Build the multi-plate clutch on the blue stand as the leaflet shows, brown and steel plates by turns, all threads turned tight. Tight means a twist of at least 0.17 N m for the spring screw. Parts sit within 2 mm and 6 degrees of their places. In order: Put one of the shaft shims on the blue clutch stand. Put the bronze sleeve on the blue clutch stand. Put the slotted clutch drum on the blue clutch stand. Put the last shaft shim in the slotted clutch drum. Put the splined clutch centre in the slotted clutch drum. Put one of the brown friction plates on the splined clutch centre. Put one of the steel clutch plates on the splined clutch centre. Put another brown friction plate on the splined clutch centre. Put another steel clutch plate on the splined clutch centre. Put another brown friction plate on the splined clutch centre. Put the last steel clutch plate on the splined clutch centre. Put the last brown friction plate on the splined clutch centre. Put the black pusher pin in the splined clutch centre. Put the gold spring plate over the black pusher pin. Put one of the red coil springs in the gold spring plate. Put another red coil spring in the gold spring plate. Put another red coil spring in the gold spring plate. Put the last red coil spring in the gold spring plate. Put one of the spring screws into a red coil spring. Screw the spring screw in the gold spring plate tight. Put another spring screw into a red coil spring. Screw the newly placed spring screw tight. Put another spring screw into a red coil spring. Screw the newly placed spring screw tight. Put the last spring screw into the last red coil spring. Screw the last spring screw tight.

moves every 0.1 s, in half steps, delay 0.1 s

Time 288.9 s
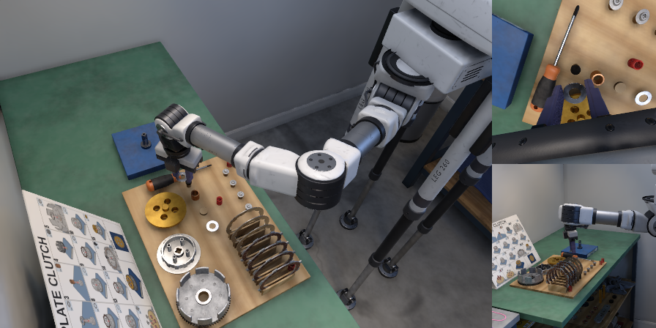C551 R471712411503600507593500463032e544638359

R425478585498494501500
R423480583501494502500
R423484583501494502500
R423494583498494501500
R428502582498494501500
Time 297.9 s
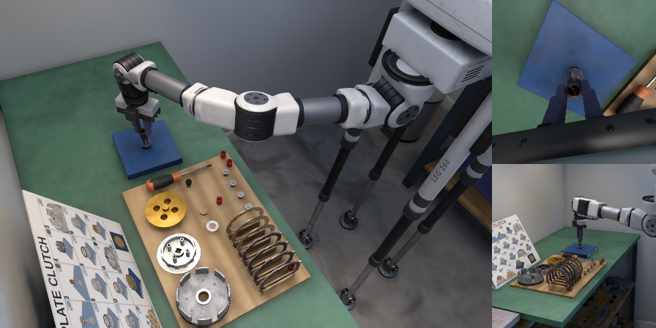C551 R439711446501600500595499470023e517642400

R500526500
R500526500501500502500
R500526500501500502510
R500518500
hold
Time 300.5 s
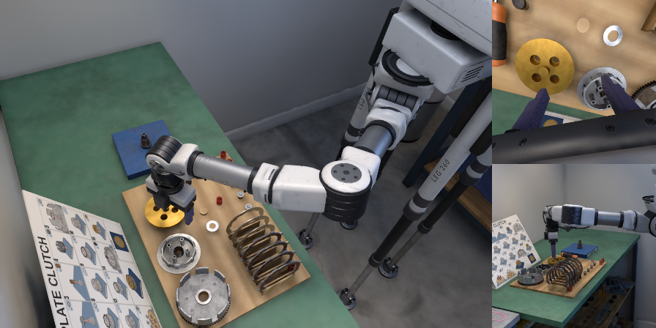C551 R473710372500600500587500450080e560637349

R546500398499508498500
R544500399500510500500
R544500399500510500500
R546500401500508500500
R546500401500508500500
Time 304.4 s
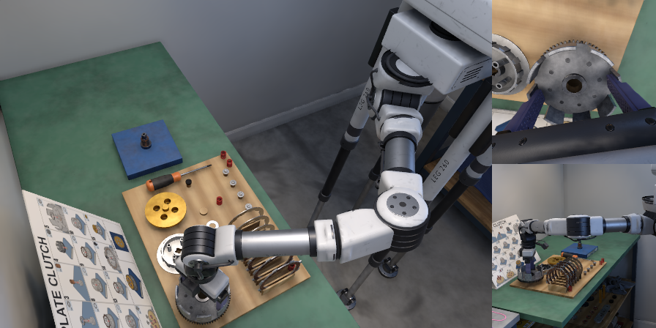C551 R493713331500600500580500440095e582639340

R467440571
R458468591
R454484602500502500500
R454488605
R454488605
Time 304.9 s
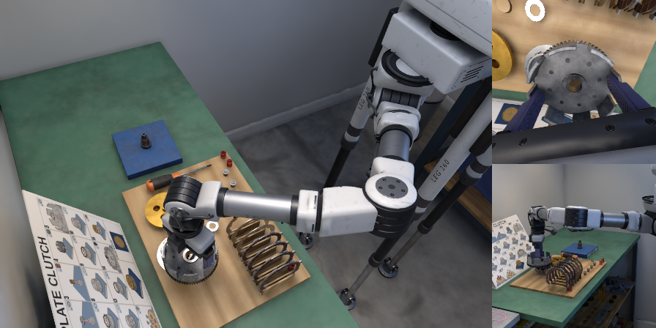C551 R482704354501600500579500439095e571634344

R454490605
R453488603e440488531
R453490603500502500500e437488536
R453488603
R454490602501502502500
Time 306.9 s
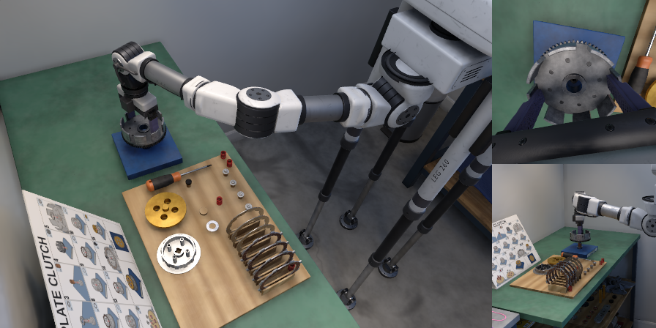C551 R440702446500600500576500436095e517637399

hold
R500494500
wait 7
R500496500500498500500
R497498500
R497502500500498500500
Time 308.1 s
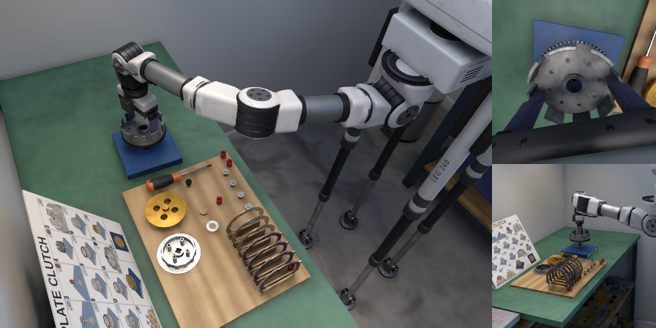C551 R440703446500600500577500436095e517638399

R500504500
R501506502
R501506502
R500506500
R502504499
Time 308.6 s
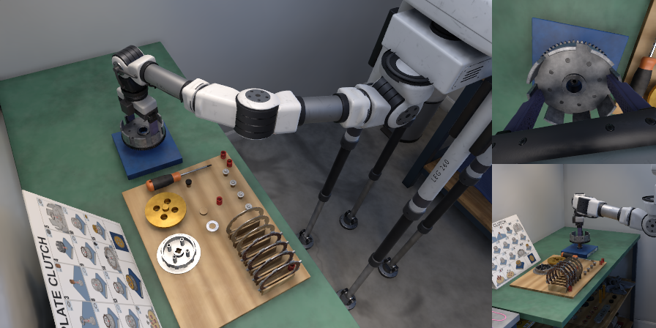C551 R440705446500600500577500437095e517639400

R502504499
R501504502
R501506502
R501504502
R500504500
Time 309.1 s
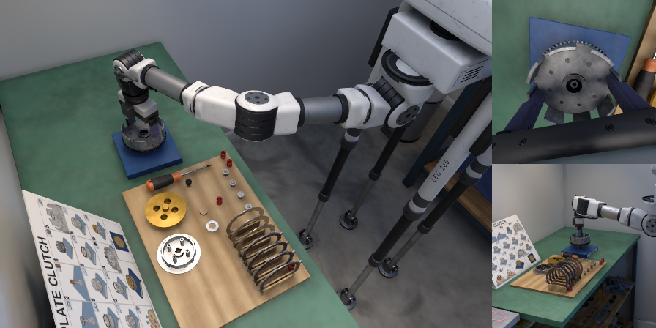C551 R440708446500600500577500437095e517640400

R500504500
R500506500
R503506500
R503506500
R502506499
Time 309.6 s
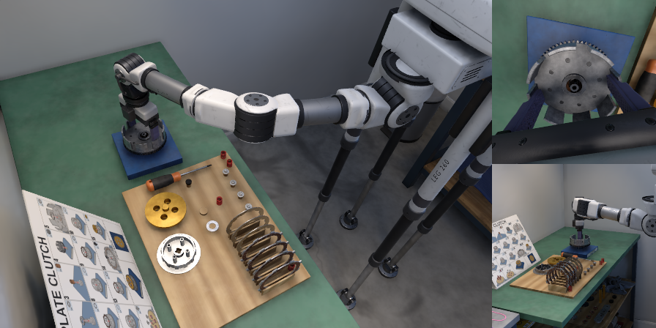C551 R440711446500600500577500437095e517642400

R500506500
R500504500
R500504500
R500504500
hold
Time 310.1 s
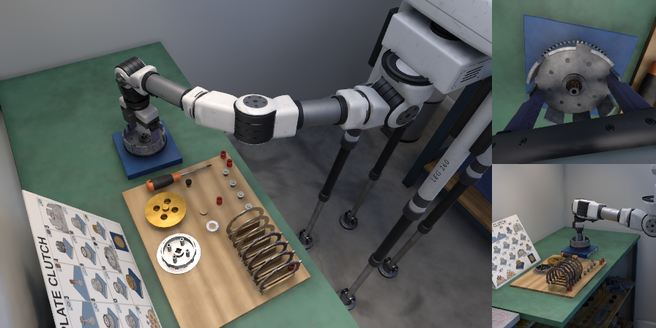C551 R440714446500600500577500437095e517643400

hold
R501496502500500500490
hold
hold
R502496499
hold
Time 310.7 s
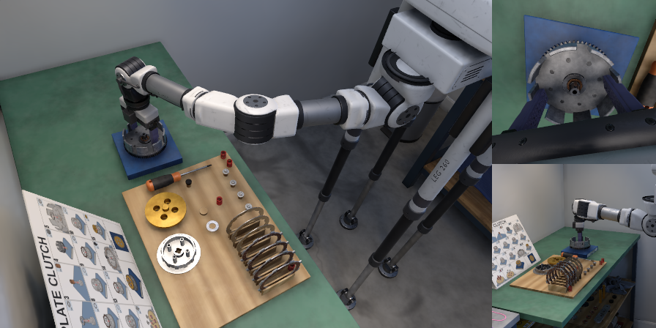C551 R440713446500600500577500437085e517643400

hold
hold
R500496500
R500478500
R503456495500502500460
R526450469500506500500
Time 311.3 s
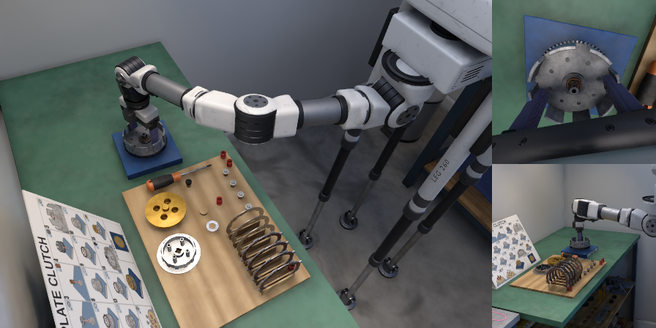C551 R440710446500600500577500436085e517641399

R552460440500514500500
R567478417500518500500
R574496411502520499500
R576512410502520499500
R576522410502520499500
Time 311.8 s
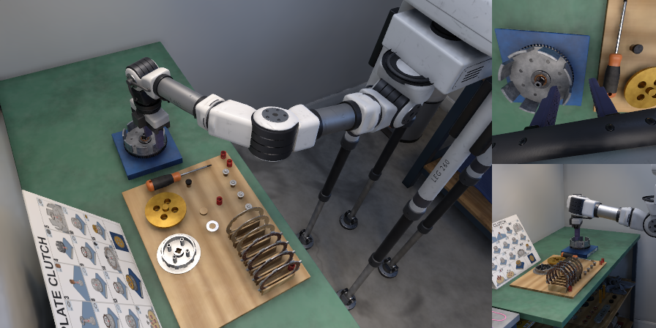C551 R454704429500600500568500427045e530635375

R574526411502520499500
R574528411499520498500
R574528411499520498500
R573528412500520500500
R573528412500520500500
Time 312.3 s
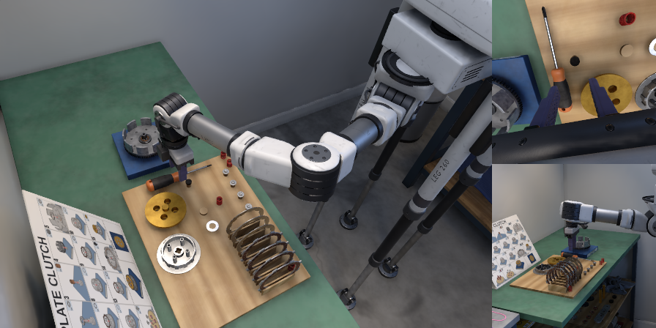C551 R473710406500600500554500416045e550636355

R573526412499520498500
R573522412500520497500
R570520415502520499500
R557522430500516500500
R539522453500510500500
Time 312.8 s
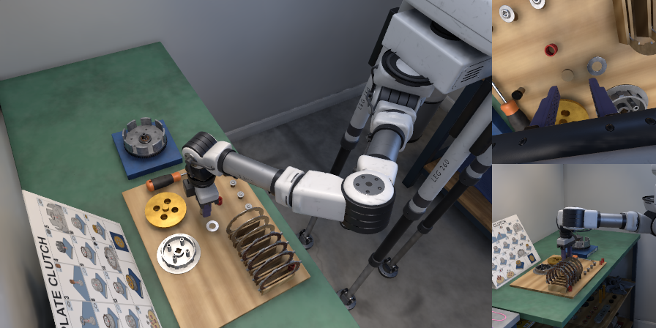C551 R490716385500600501539501408045e569637344

R518516478
R506506492499502498500
hold
R500500500500500500500
R500502500
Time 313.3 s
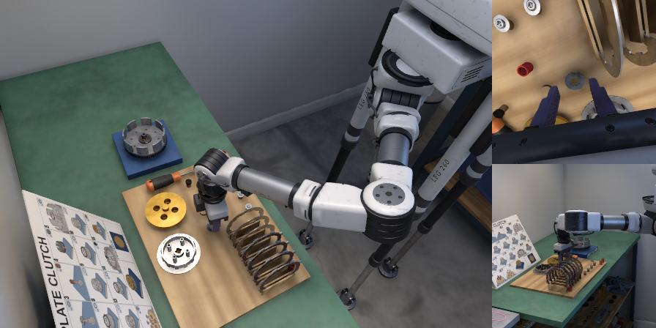C551 R495719379500600500534500406045e575638342

R499514498
R497526497
R497532500
R497530500
R500518500
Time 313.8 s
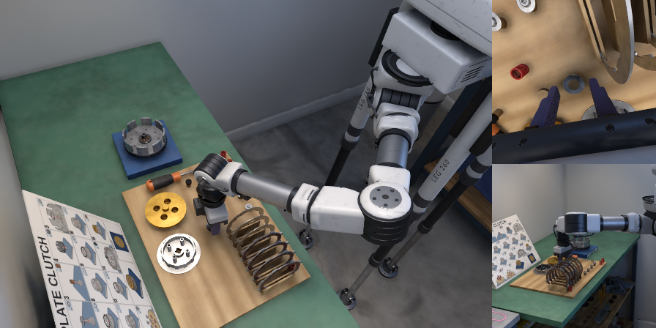C551 R495724378500600501534501406045e574641342

hold
R500500500
R500500500500500500460
R500500500500500500460
R500500500500500500460
hold
R500500500500500500461
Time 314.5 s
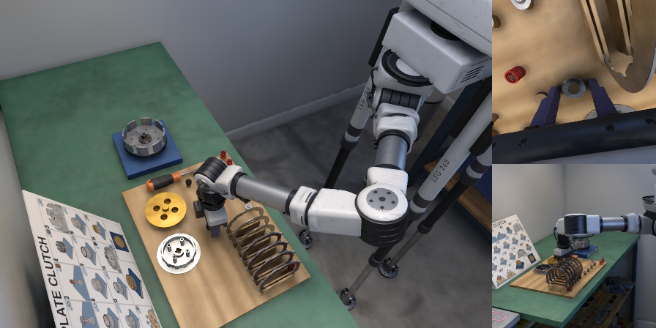C551 R495726378500600501534500406033e574642342

hold
hold
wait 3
R492482509500496500500
R481466524500490500500
R460464548500480500500
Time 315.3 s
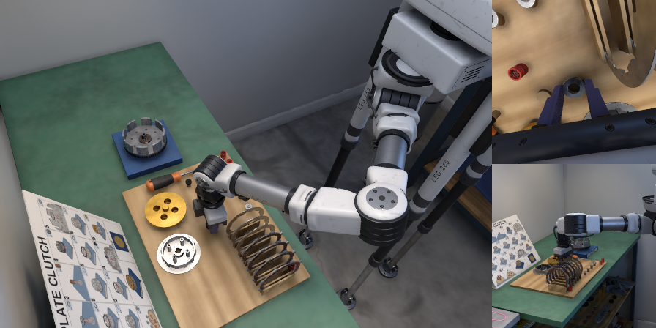C551 R493723380500600501537501407032e572640343

R440472572500472500500
R430474585500468500500
R429472587500466500500
R430470585498466501500
R430468585498468501500
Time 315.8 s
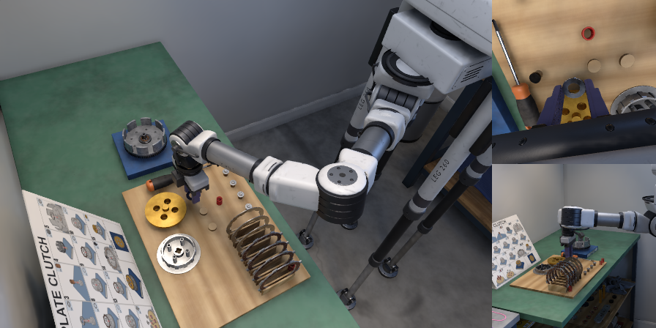C551 R478716399500600500559500419032e556639351

R430468585500468500500
R429468584501466502500
R429468584501466502500
R429470584500468500500
R429474587500468500500
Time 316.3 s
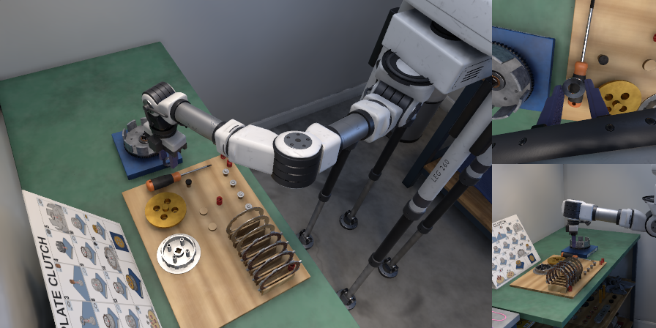C551 R460708421500600501580500441032e536637368

R429480587498466501500
R429490587500466503500
R430504582500468503500
R447522561501476502500
R469536535500486500500
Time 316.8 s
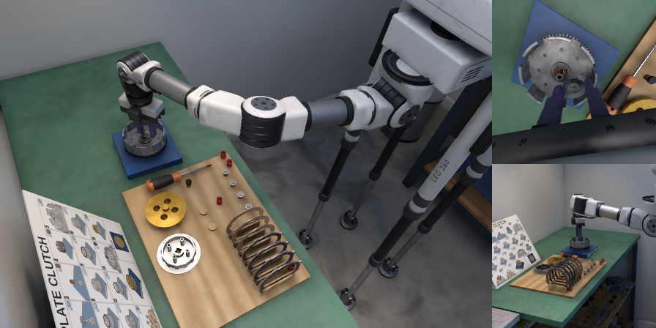C551 R442705443500600500594500466032e520638393

R487528513
R495510504500498503500
hold
R502500499500500500500
hold
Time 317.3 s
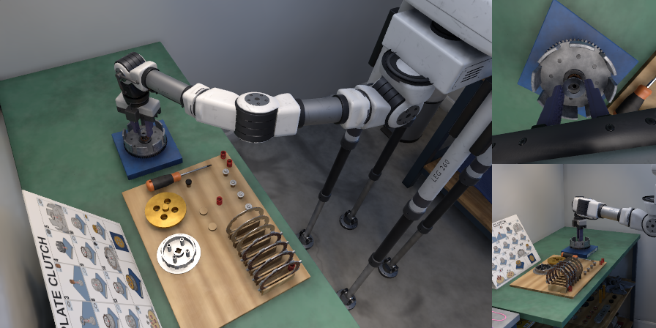C551 R439710446499600500596501470032e517641399

R500502500
R500504500
R502512499
R502522499
R500526500
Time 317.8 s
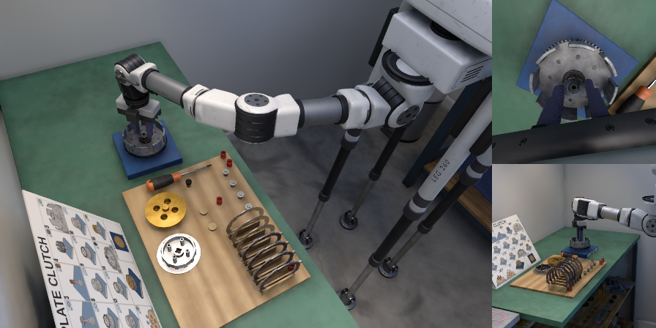C551 R440711446500600500595500470032e517642399

R500524500500500500510
R500516500500500500508
hold
hold
hold
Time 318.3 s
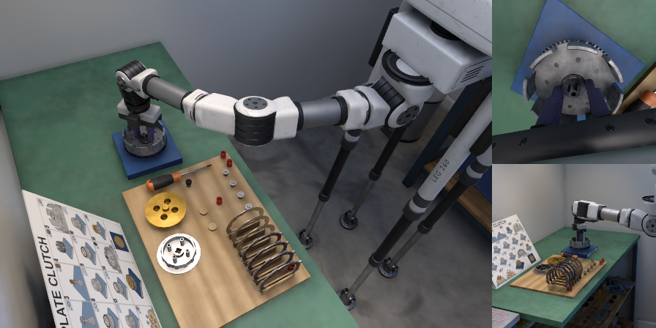C551 R440715446500600500595500470040e517644399

hold
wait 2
R500478500
R501458494500500500531
R513448466
R525458433
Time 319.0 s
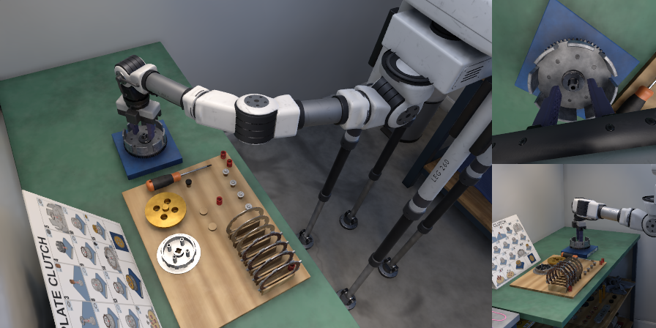C551 R440709443499600500595500470040e518640397

R535474407
R540488400
R543502398
R543508398
R542514396
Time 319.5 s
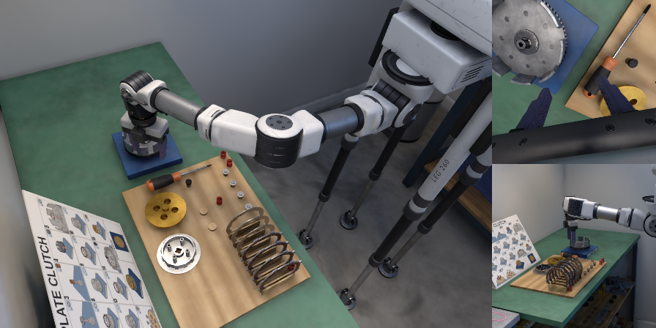C551 R449706421499600500595501470071e527637379

R540518397500498497500
R540520397
R540520397
R540518397500500500500
R540518397
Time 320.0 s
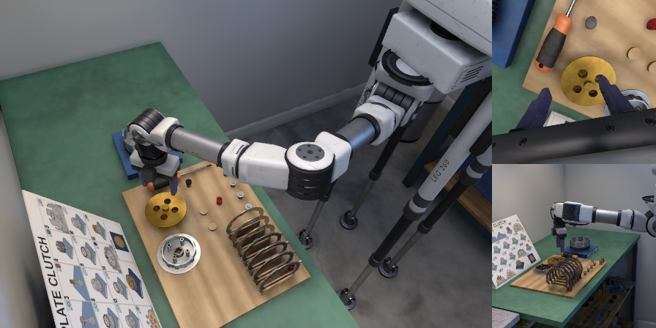C551 R461711391500600500596500471071e545638359

R540518397
R542516399
R542514399
R538512402
R529516422
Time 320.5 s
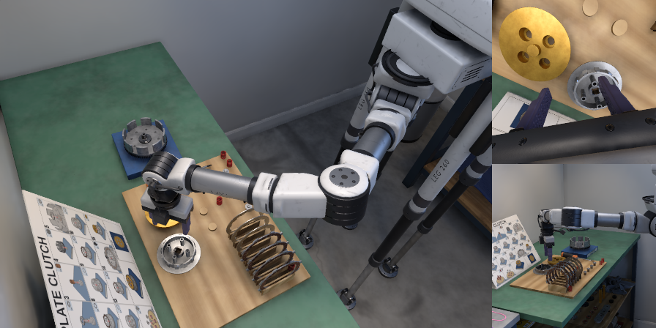C551 R471715365500600500596500471071e559639348

R520518448500498500500
R510514474
hold
R500500500
hold
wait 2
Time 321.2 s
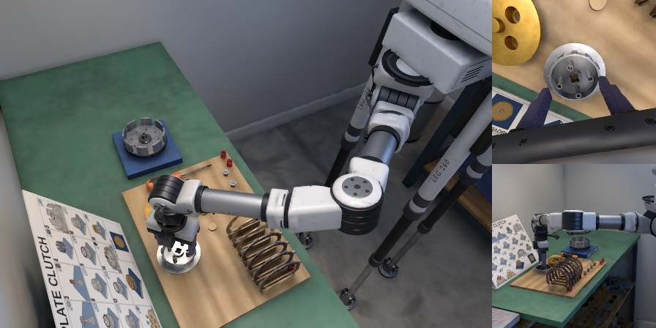C551 R474717358500600500596500472071e563641347

R503508503500496500500
R504516505499494498500
R504524505
R501522502
R500514500
R500504500
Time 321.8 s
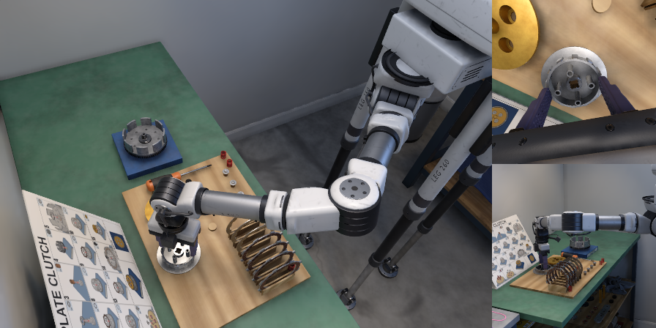C551 R475722359501600500597499474071e562643347

hold
R500500500500500500460
R500500500500500500460
R500500500500500500460
hold
R500500500500500500460
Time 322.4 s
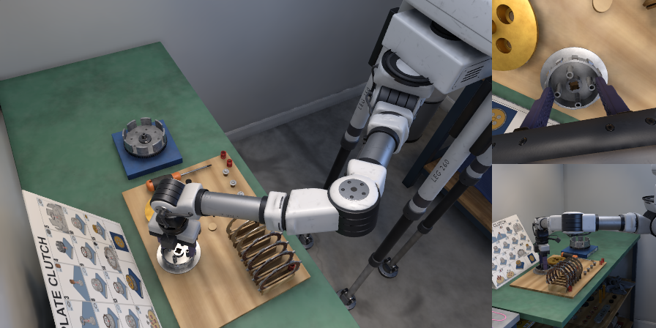C551 R475722359501600500597499474059e562643347

R500500500500500500490
R500500500500500500490
R500500500500500500490
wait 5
R500474500
R500446503
R491422520
R483420545500502500500
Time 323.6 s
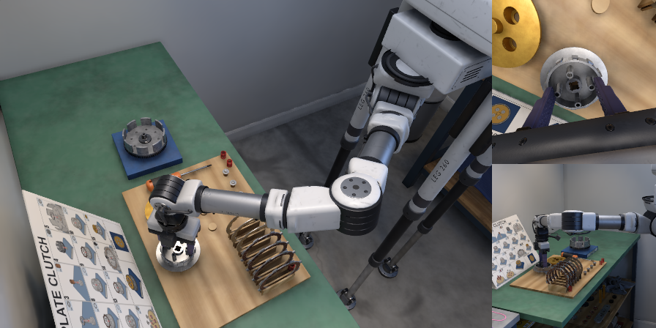C551 R475715359501600500597499475059e562638347

R470436574
R462462593e450472533
R458478604
R455482606
R456484608501502502500
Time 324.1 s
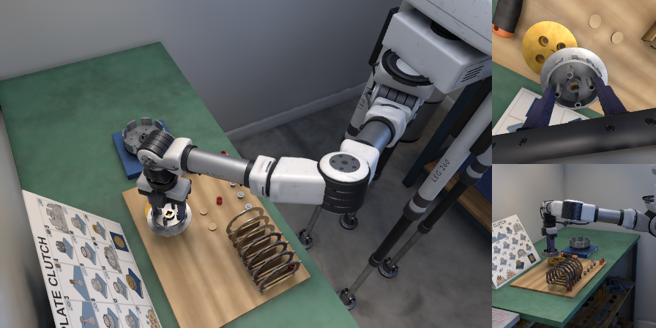C551 R466703381501600500596499474059e550632356

R456484608
R458486607
R457486605500502500500
R457486605
R456486608
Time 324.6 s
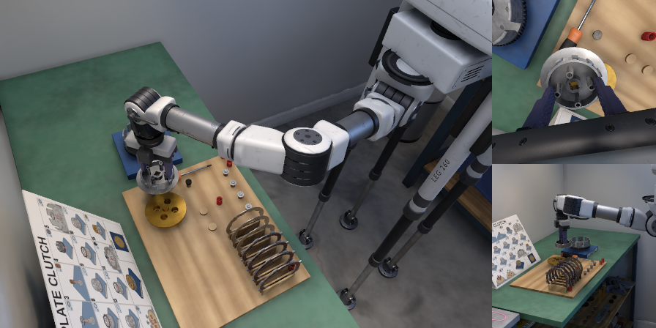C551 R455699408501600500596499472059e534632371

R456490608498502501500
R456494608
R455498606
R457504602501502502500
R466514579
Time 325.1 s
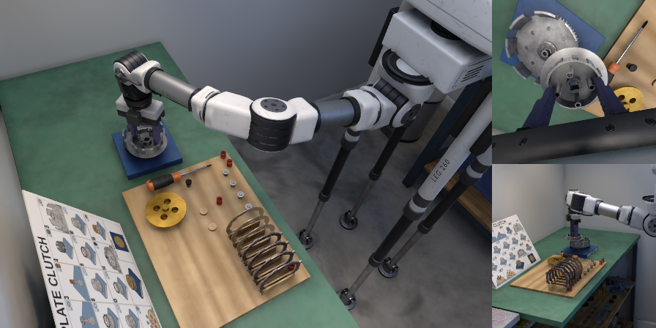C551 R443698436501600499596499471059e520634393

R479522550
R491518523
hold
hold
hold
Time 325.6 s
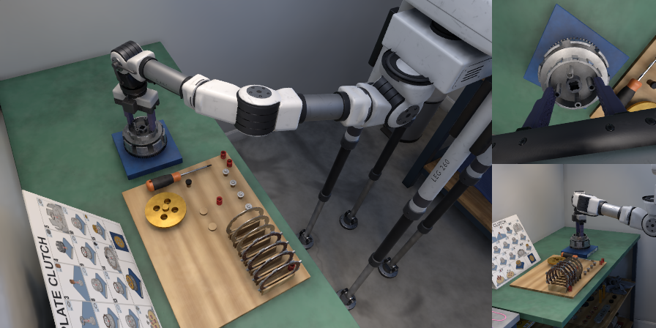C551 R440701446500600500596500470059e517636400

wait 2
R500500500500502500500
R500502503
R500506503
R501508502
R500510500
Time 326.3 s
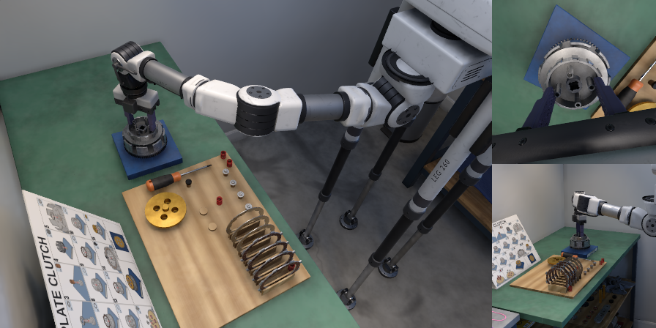C551 R439703446500600500595500470059e517637400

R500510500
R500512500
R500512500
R500510500
R500510500
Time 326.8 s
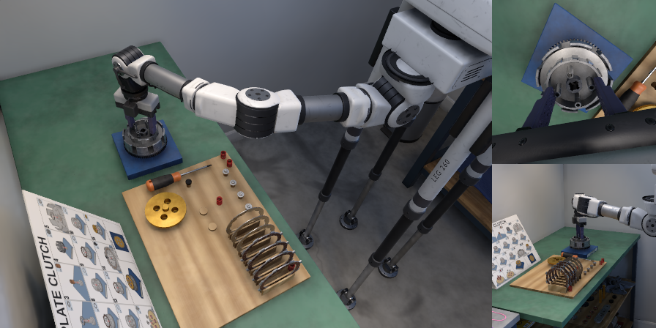C551 R439705446500600500595500470059e517638400

R500500500
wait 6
R500502500
R500504500
hold
R500506500
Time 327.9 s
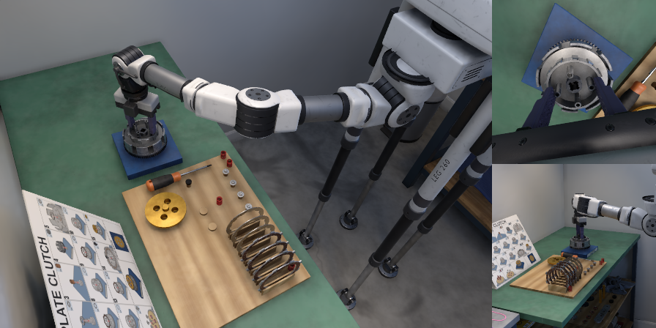C551 R439705446500600500595500470059e517638400

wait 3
R500508500
R498508501
R501506502
hold
R503506500
R502508499
hold
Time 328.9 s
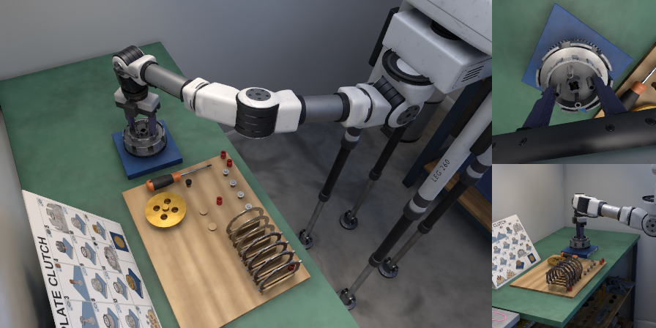C551 R440705446500600500595500470059e517638400

R500506497
hold
R497506497
R496508498
hold
R497506500
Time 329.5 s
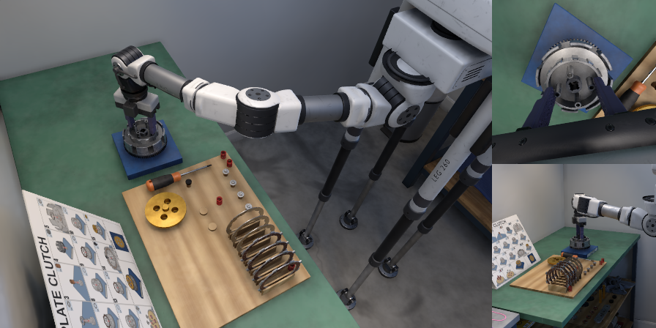C551 R439705446500600500595500470059e517639400

R496506501
hold
R498506504
R501506504
hold
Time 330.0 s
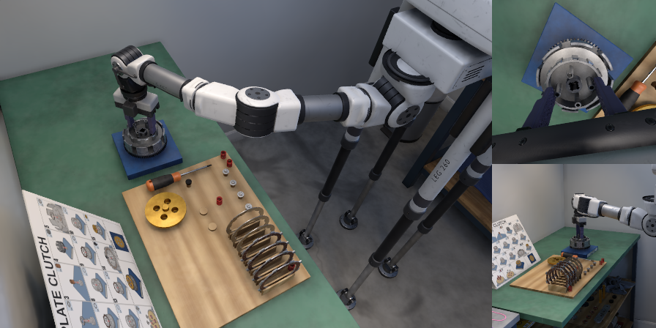C551 R439705446500600499595500470059e517639401

R503506503
R505506503
R507508502
hold
R503506497
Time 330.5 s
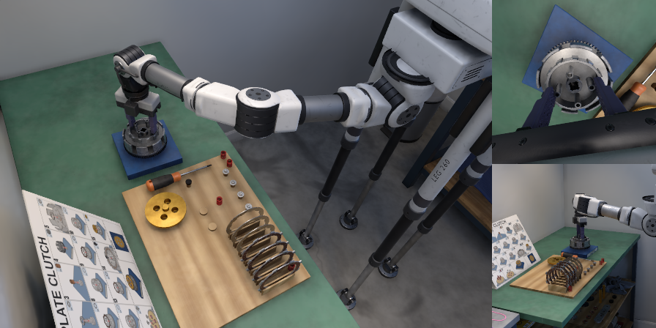C551 R440705447499600500595500470059e517638400

R502506496
hold
R502506499
R500508500
hold
hold
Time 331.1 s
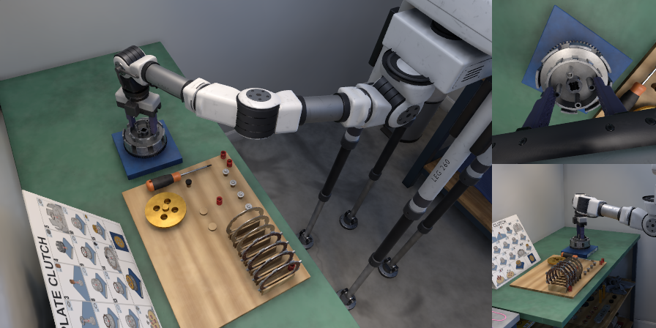C551 R440705447500600500595500470059e517638400

R499506496
R499506493
R498508491
R498508491
R495506491
